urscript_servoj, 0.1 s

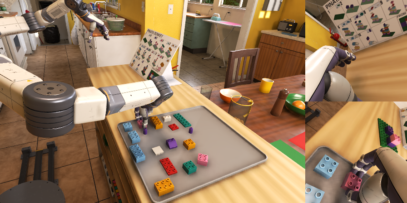R joints 57 81 -65 80 123 -71 -78, 477 -481 26, 0 0 -100, 38 93 0, 27, tips 15 26 124, 24 68 126, 7 67 125, -10 41 63, -21 40 57. L joints 90 18 -66 88 55 -97 60, 624 32 248, 0 0 -100, -100 0 0, 96, tips 15 12 123, 21 -106 124, 4 -106 125, -13 -107 122, -28 -104 102. Torso joints 704. Camera 29 -944 495, 64 59 -50, 69 -72 4
servoj([0.9876, 1.4056, -1.1352, 1.3994, 2.1471, -1.2309, -1.3699]) # right
rq_move(184) # right
set_thumb([0.015, 0.026, 0.124]) # right
set_index([0.024, 0.068, 0.126]) # right
set_middle([0.007, 0.067, 0.125]) # right
set_ring([-0.010, 0.041, 0.063]) # right
set_little([-0.021, 0.040, 0.057]) # right
servoj([1.5771, 0.3192, -1.1595, 1.5332, 0.9563, -1.7000, 1.0465]) # left
rq_move(0) # left
set_thumb([0.015, 0.012, 0.123]) # left
set_index([0.021, -0.106, 0.124]) # left
set_middle([0.004, -0.106, 0.125]) # left
set_ring([-0.013, -0.107, 0.122]) # left
set_little([-0.028, -0.104, 0.102]) # left
set_torso([0.704])

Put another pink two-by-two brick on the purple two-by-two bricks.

rq_move(222) # right
set_thumb([0.016, 0.040, 0.120]) # right
set_index([0.023, 0.060, 0.123]) # right
set_middle([0.006, 0.060, 0.123]) # right
set_ring([-0.010, 0.041, 0.059]) # right
set_little([-0.021, 0.040, 0.055]) # right
